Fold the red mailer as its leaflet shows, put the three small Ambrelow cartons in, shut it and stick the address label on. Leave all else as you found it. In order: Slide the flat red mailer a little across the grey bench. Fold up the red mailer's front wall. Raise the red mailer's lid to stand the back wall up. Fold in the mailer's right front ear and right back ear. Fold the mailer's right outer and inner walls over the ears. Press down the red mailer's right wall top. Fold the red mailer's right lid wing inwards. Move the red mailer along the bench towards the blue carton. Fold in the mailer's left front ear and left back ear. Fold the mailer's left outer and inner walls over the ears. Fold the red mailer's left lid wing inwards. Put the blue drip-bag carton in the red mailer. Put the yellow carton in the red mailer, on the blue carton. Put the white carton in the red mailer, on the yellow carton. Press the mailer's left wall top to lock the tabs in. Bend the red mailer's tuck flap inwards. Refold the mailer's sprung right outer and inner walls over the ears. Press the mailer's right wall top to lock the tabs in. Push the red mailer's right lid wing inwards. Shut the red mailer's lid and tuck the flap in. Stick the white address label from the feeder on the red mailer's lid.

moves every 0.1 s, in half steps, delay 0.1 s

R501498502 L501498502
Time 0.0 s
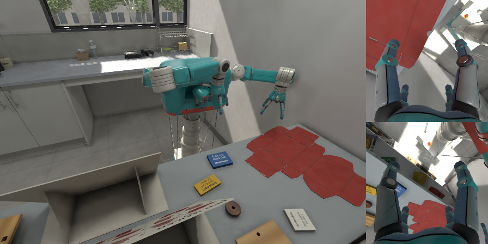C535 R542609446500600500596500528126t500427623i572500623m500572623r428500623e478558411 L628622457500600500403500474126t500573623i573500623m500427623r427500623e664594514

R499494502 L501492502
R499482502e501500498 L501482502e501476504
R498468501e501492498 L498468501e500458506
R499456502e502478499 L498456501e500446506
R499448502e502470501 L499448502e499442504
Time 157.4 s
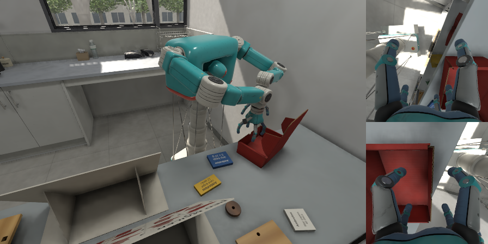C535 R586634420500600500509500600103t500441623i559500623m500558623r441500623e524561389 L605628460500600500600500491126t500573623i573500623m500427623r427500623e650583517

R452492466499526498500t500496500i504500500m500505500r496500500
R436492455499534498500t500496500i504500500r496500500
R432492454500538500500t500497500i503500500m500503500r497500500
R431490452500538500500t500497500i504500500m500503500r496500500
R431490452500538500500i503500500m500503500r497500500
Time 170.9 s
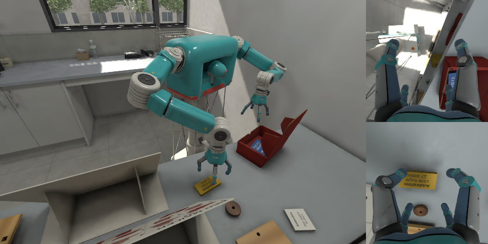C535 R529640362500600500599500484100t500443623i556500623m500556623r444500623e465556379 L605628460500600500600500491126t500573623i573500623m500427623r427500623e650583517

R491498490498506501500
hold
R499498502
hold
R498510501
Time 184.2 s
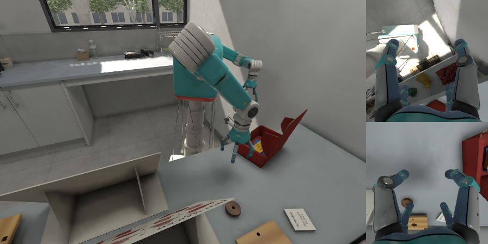C535 R554626378500600500592500460092t500447623i553500623m500553623r447500623e506521365 L613628517500600500583500556126t500573623i573500623m500427623r427500623e611583590

R498498501500502500500
hold
hold
hold
R511502482 B500500500
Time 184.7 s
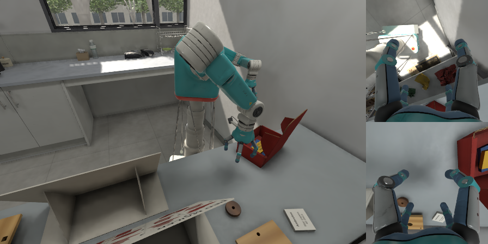C535 R558626378500600500593500462092t500447623i553500623m500553623r447500623e510521364 L613628520500600500581500559126t500573623i573500623m500427623r427500623e609583592

R525506459
R541510435
R550512418
R554514410 L496496501
R558514409502500499500 L499498502
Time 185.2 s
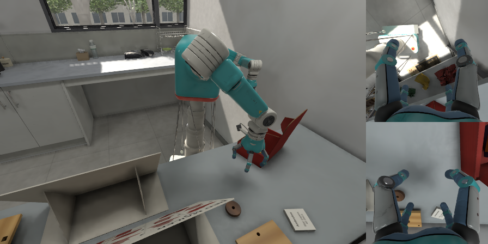C535 R566628365500600500592500462092t500447623i553500623m500553623r447500623e514525362 L614628520500600500581500559126t500573623i573500623m500427623r427500623e610583592

R559514411
R559516413
R561520417
R564522420
R567524425500500500500 L499498498
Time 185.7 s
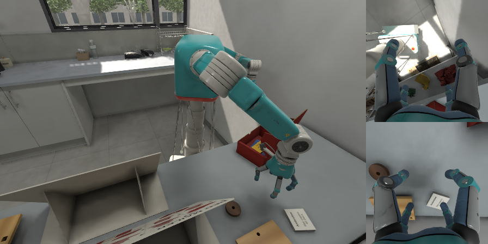C535 R582634342500600500593500463092t500447623i553500623m500553623r447500623e526538358 L613628520500600500581500559126t500573623i573500623m500427623r427500623e609583592

R568526427
R557522439
R541514456
R522506477
hold
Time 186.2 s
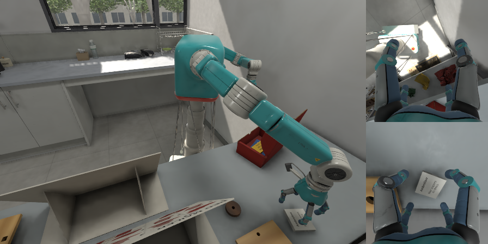C535 R599640325500600501593501463092t500447623i553500623m500553623r447500623e544554359 L613628520500600500581500559126t500573623i573500623m500427623r427500623e609583592

hold
hold
R498496499500502500500
L500498500
R499506498500500500500
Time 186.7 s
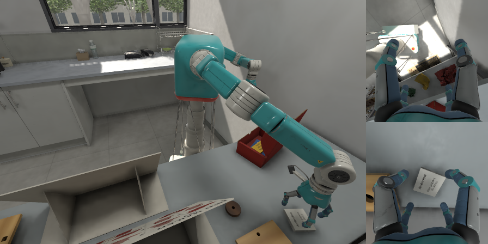C535 R600640323500600500593500463092t500447623i553500623m500553623r447500623e545556359 L613628520500600500581500559126t500573623i573500623m500427623r427500623e609583592

R503522497500496500500
R507540496500494500500
R509554495500494500500e534540517
R507554496t500501500i499500500e532546517
R504540499e521540513
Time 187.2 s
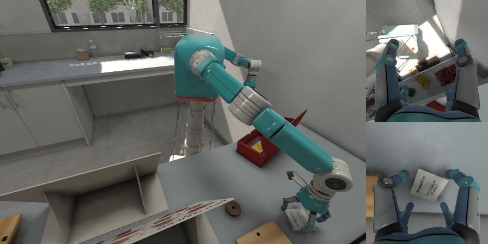C535 R601648322499600500594501466092t500447623i553500623m500553623r447500623e550562361 L613628520500600500581500559126t500573623i573500623m500427623r427500623e609583592

R498526501e511524509
R498508501
R498502501
hold
Rt500502500i497500500m500497500r504500500
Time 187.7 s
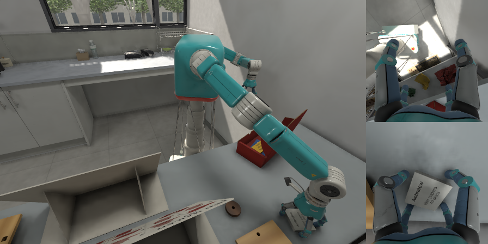C535 R602654322500600500594500466092t500448623i552500623m500553623r447500623e553567363 L613628520500600500581500559126t500573623i573500623m500427623r427500623e609583592

Rt500506500i490500500m500490500r510500500
Rt500511499i484500499m500483499r517500499
Rt500513499i480500498m500480498r520500498
Rt500509499i487500499m500487499r513500499
Rt500505500m500493500
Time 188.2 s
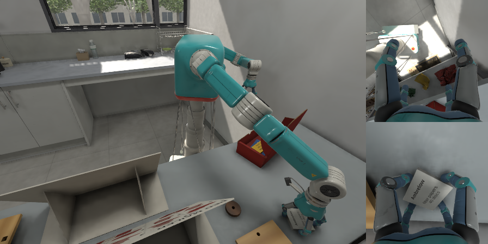C535 R602654322500600499594500466071t500456623i542500623m500541622r458500622e553567363 L613628520500600500581500559126t500573623i573500623m500427623r427500623e609583592

Rt500502500i496500500m500497500r504500500
Rt500499500i501500500m500501500r499500500
Rt500505500i494500500m500494500r506500500
R498502501t500510498i486500498m500487498r513500498
Rt500514498i480500497m500481497r520500497
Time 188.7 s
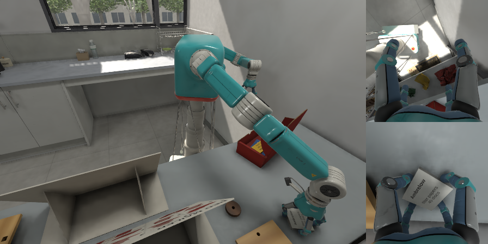C535 R602654322500600499594500466071t500457623i542500623m500541623r458500623e553567364 L613628520500600500581500559126t500573623i573500623m500427623r427500623e609583592

Ri481500496m500481496
hold
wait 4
R496494501
R497482503
R494456506
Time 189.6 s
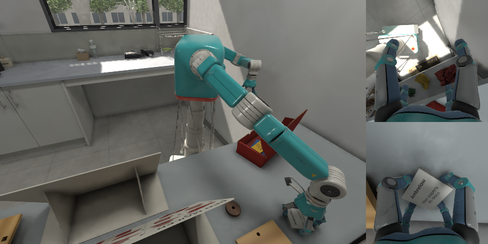C535 R602654322500600500594500466069t500458623i541500623m500540623r459500623e553567363 L613628520500600500581500559126t500573623i573500623m500427623r427500623e609583592

R488432514
R473420529
R457424544
R440438556
R427454564500502500500
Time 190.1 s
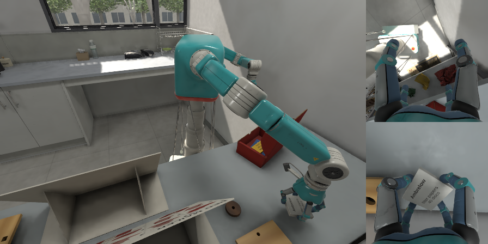C535 R596639328500600500594500466069t500458623i541500623m500540623r459500623e541551358 L613628520500600500581500559126t500573623i573500623m500427623r427500623e609583592

R423466569
R426470573500502500500
R431476582
R437482590
R440486591
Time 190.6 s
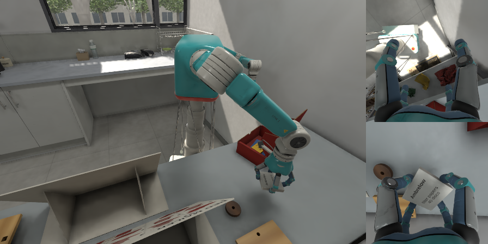C535 R577630347500600499593500464069t500458623i541500623m500540623r459500623e521532359 L613628520500600500581500559126t500573623i573500623m500427623r427500623e609583592

R442486591500502500500
R444486590
R445486588
R456490570e476484511
R471492549500502500500
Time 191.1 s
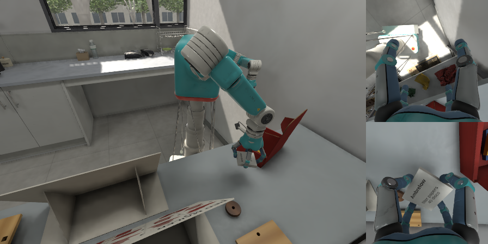C535 R562627372500600499593500463069t500458623i541500623m500540623r459500623e512522363 L613628520500600500581500559126t500573623i573500623m500427623r427500623e609583592

R486494523
R494498508
hold
hold
hold
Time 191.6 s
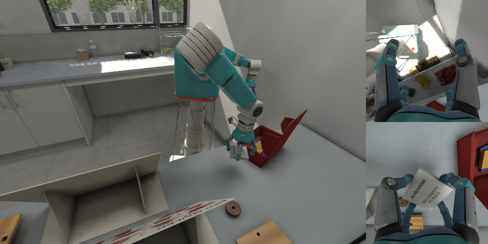C535 R558626378500600500592500462069t500458623i541500623m500540623r459500623e510521364 L613628520500600500581500559126t500573623i573500623m500427623r427500623e609583592

hold
B500500497
B500500489
B500500477
R496496499 B499500464
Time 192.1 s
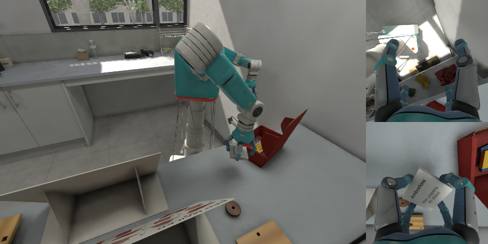C535 R557626378500600500592500461069t500458623i541500623m500540623r459500623e508521365 L614628519500600500581500558126t500573623i573500623m500427623r427500623e610583591

L498496499 B499499454
R498498499 L499498498 B499497444
B500497435
R498498501 B500495428
B499493424
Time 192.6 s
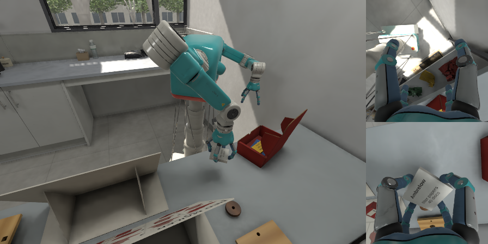C535 R534626376500600500584500446069t500458623i541500623m500540623r459500623e484521371 L614628505500600500590500543126t500573623i573500623m500427623r427500623e623584576

R498498501 L499498498 B499491422
B500489421
B500487422
B500486427
Ri482501496r519501496 B499483434
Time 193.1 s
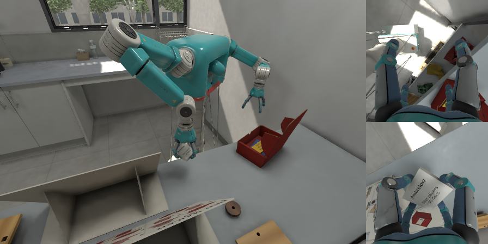C535 R497626380500600500565500424069t500458623i541500623m500540623r459500623e448520390 L611628481500600500599500516126t500573623i573500623m500427623r427500623e640584547

B499481442
B499480450
R499498498i482501496r519501496 B499478461
Ri482501496r519501496 L501498502 B499476474
R502496499i482501496r519501496 B498476485
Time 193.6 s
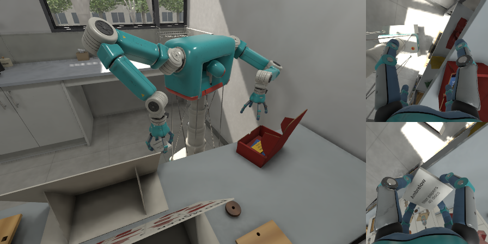C535 R474626388500600500549500413069t500458623i541500623m500540623r459500623e427520409 L605628465500600500600500497126t500573623i573500623m500427623r427500623e647583523

Ri482501496r519501496
Ri482501496r519501496 L499496502
R500498500i482501496r519501496
Ri482501496r519501496
Ri482501496r519501496
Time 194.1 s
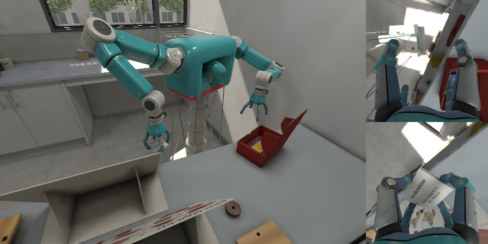C535 R471626390500600500546500411069t500458623i541500623m500540623r459500623e425521411 L605628462500600500600500493126t500573623i573500623m500427623r427500623e648583520

Ri482501496r519501496
Ri482501496r519501496
Ri482501496r519501496
Ri482501496r519501496
Ri482501496r519501496
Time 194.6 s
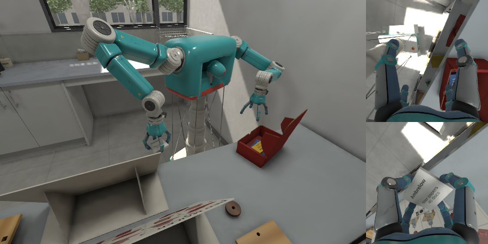C535 R471626390500600500546500411069t500458623i541500623m500540623r459500623e425521411 L605628462500600500600500493126t500573623i573500623m500427623r427500623e648583520

R509498502500498500500i482501496r519501496 B500500500
R537498505500488500500i482502496r519501496
R571500508500480500500i482502496r519502495
R590500515500474500500i482502496r519502495
R599498518499470498500i482502496r519502496 L497496503
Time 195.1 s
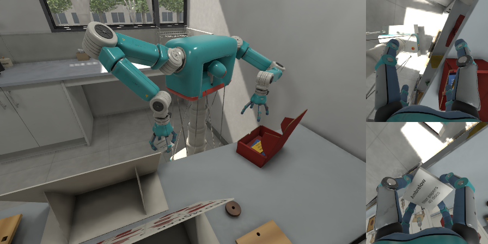C535 R477626389500600500551500414069t500458623i541500623m500540623r459500623e428525405 L606628462500600500600500493126t500573623i573500623m500427623r427500623e648583520

R609500515499468498500i481502496r518502496
R612500512500468500500i482502496r518502496
R611500514500468500500i482502496r518502496
R608500518500468500500i482502496r518502496
R608500518500468500500i482502496r518502496e599556447
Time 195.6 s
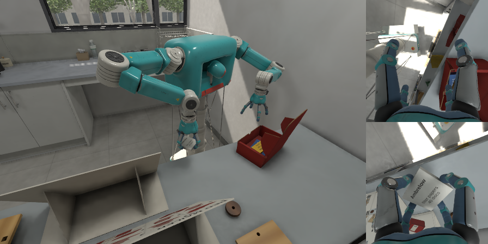C535 R507627394500600500575500434069t500458623i541500623m500540623r459500623e442543388 L605628462500600500600500493126t500573623i573500623m500427623r427500623e648583520

R612500516500468500500i482502496r518502496
R611498514499468498500i482502496r518502496
R607500516499468498500i482502496r518502496 L499498502
R608500518500468500500i482502496r518502496
R606500520500468500500i482502496r518502496
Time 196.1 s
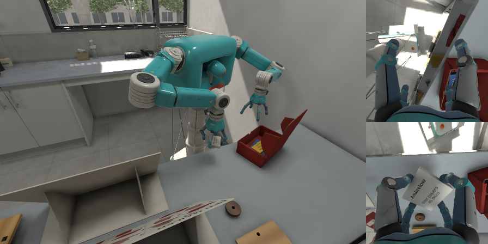C535 R536628398500600500591500459069t500458623i541500623m500540623r459500623e469556378 L605628462500600500600500493126t500573623i573500623m500427623r427500623e648583520

R604500527500468500500i482502496r518502496
R599504537500468500500i482502496r518502496
R594506549499468498500i482502496r518502496
R591508558499468498500i482502496r518502496
R589508561500468500500i482502496r518502496e602512532
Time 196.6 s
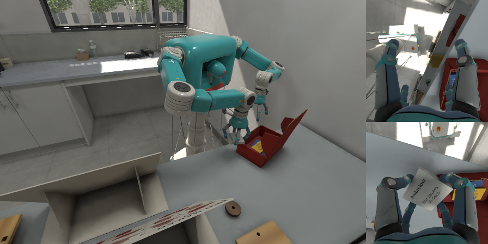C535 R561629404499600500599501485069t500458623i541500623m500540623r459500623e498563379 L605628462500600500600500493126t500573623i573500623m500427623r427500623e648583520

R590508554500468500500i482502496r518502496e597508538
R596510536502468499500i482502496r518502496e591508544
R596512515502468499500i482502496r518502496
R589510498499472498500i482502496r518502496
R571508493499478498500i482502496r518502496
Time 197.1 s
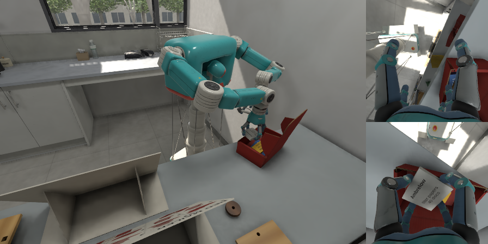C535 R589633416499600500598500518069t500458623i541500623m500540623r459500623e524566390 L605628462500600500600500493126t500573623i573500623m500427623r427500623e648583520

R538502495499486498500i482502496r518502496
R510500497i482502496r518502496
Ri482502496r518502496
R498498501i482502496m501482496r518502496
R502502499i482502496m501482496r518502496
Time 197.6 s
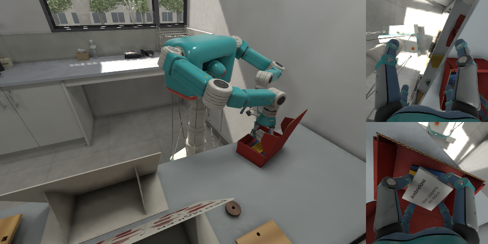C535 R599634415500600500596500529069t500458623i541500623m500540623r459500623e531567395 L605628462500600500600500493126t500573623i573500623m500427623r427500623e648583520

R508520491i482502496m501482496r518502496
R512538484i482502496m501482496r518502496
R511548488i482502496m501482496r518502496
R507544496500500500500i482502496m501482496r518502496
R502532499i482502496m501482496r518502496
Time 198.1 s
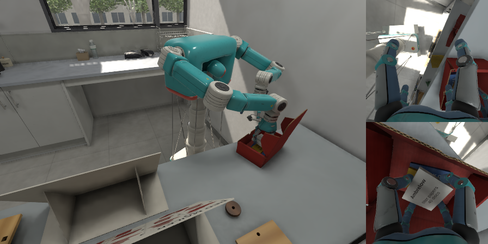C535 R602642412500600500596500529069t500458623i541500623m500540623r459500623e533571398 L605628462500600500600500493126t500573623i573500623m500427623r427500623e648583520

R500518500t500511498i483502497m501483497r517502496
Ri484502497m501484497r516502496
Rt500507499i489502498m500489498r511502498
Rt500502500i497500500m500497500r503500500
Rt500499500i501500500m500501500r499500500
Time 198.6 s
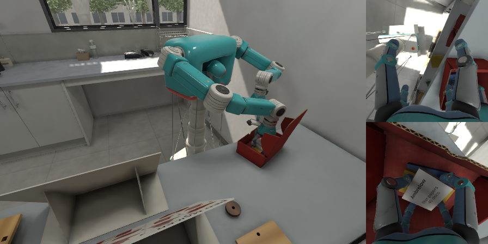C535 R602647412500600500596500529069t500457623i541500623m500540623r459500623e534574400 L605628462500600500600500493126t500573623i573500623m500427623r427500623e648583520

Rt500498500i502500500m500502500r498500500
Rt500497500i503500500m500503500r497500500
Rt500497500i503500500
Rt500498500m500503500r498500500
Rm500503500r498500500
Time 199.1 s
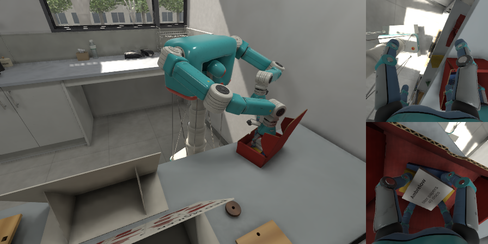C535 R602647412500600500596500529076t500454623i544500623m500543623r456500623e534574400 L605628462500600500600500493126t500573623i573500623m500427623r427500623e648583520

Rt500498500i504500500m500505500r496500500
hold
hold
Ri501500500
hold
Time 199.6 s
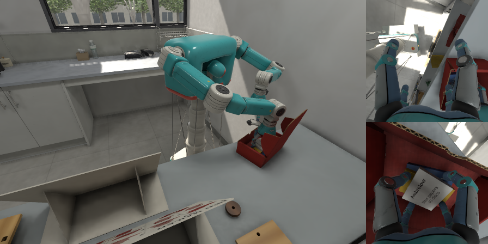C535 R602647412500600500596500529083t500452623i548500623m500548623r452500623e534574400 L605628462500600500600500493126t500573623i573500623m500427623r427500623e648583520

hold
R498490501
R498474501
R499456502
R499440502
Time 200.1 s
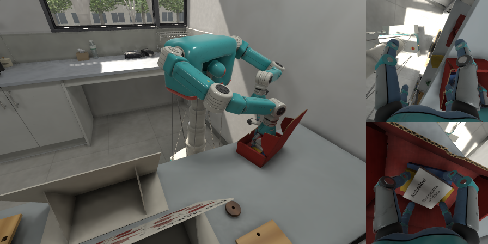C535 R602645412500600500596500529083t500451623i549500623m500548623r452500623e533573399 L605628462500600500600500493126t500573623i573500623m500427623r427500623e648583520

R499438502
R499462502
R499486502
hold
hold
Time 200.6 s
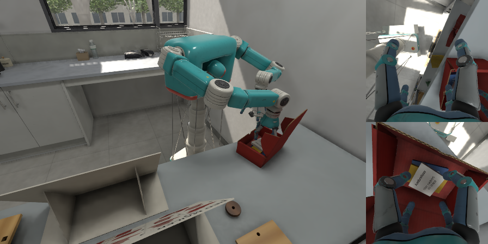C535 R602634412500600500596500529083t500451623i549500623m500548623r452500623e533568396 L605628462500600500600500493126t500573623i573500623m500427623r427500623e648583520

hold
hold
R496496501
hold
hold
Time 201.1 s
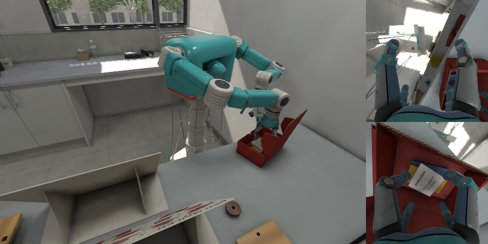C535 R602634412500600500596500529083t500451623i549500623m500548623r452500623e533568396 L605628462500600500600500493126t500573623i573500623m500427623r427500623e648583520

hold
R494474508496488499500t500501500i498500500m500498500r502500500e502476493 L535500491
R488448516492476500500t500505500i492500500m500492500r508500500e498462488 L572504482500502500500
R485430521489468499500t500503500i497500500m500496500r504500500e496456487 L593506476
R486426523489464499500t500503500i496500500m500496500r504500500 L595504469500502500500
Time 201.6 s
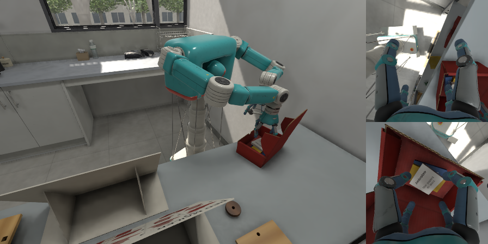C535 R601629414500600497593501537080t500453623i546500623m500546623r454500623e532563395 L612628460500600500600500492126t500573623i573500623m500427623r427500623e650582522

R490426516489464499500t500508499i490500499m500490499r510500499 L585502449499502498500
R499428511489464499500t500505500i495500500m500495500r505500500 L567504432499502498500
R515428500489464499500t500501500i499500500m500499500r501500500 L545510428
R526430490487464500500t500504500i494500500m500495500r505500500 L526516440499502498500
R531430486487464500500t500503500i498500500m500499500r502500500 L508524464
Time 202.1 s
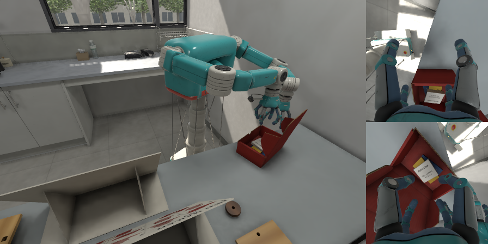C535 R600610417504599488575505566065t500460623i539500623m500538623r461500623e533552394 L632631445499600500600501491126t500573623i573500623m500427623r427500623e648578516

R531430486489462499500i496500500m500496500r504500500 L497532484
R531430486489462499500t500507499i490500498m500490498r510500498 L495532497
R533432486489464497500t500504500i496500500m500496500r504500500 L496530501
R536436481489464497500t500501501i500500501m500501501r499500501 L497530503m500502501
R536444474487464500500t500503500i496500500m500496500r504500500 L495530504
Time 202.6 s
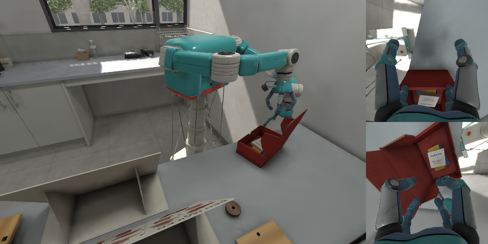C535 R609592413511597479549513586051t500466622i531500622m500531622r469500622e536541397 L633636440498600498599501490126t500573623i573500623m500425622r426500623e645579512

R540462461487464500500t500502501i499500501m500498501r502500501 Lm500504502r502500500
R544480451489464499500t500503499i496500499m500496499r504500499 Lr502500501
R541492448491468498500t500507498i490500497m500490497r510500497 Lm500505503
R533496457491472498500t500502500i501500500m500501500r499500500 Lr503500501
R519498473t500500501i503500501m500503501 Lm500506503r503500501
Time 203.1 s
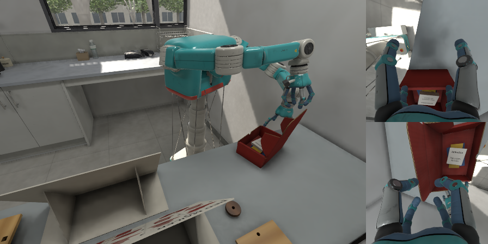C535 R620583403519595474519522596044t500470622i527500622m500527622r473500622e540537401 L633636439496600496599503489126t500573623i573500623m500424622r426500623e646580513

R507498489498494499500r495500502 L493526504m500507503
Lr504500502
Lm500508503
hold
Lm500509503r505500502
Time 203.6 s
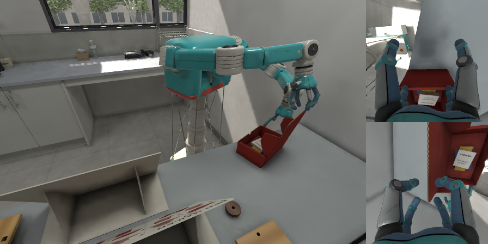C535 R623583399522594473512525596046t500470623i530500623m500530623r470500623e540538402 L633636439496600496599504489126t500573623i573500623m500425622r426500622e646580513

R501500496
Lm500510503
R501500498 Lm500511504r506500502
Lr506500503
R501500498 Lm500512504
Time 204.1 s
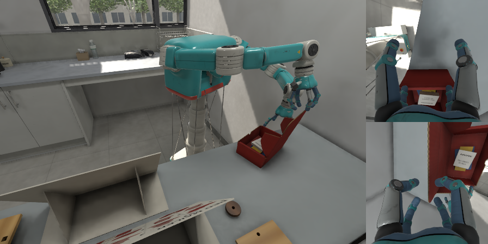C535 R623583399522594473512525596046t500470623i530500623m500530623r470500623e540538402 L633636440496600496599503490126t500573623i573500623m500424622r426500622e646580513

Lm500512505r507500503
R501504496t500501500i499500500m500499500r502500500 Lm500513505
R500514494t500506498i493500498m500493498r508500498
R502522491t500504500i497500500m500497500r503500500e499508498 Lm500514505r508500503
R501526489t500504500i496500500m500496500r504500500e497508497
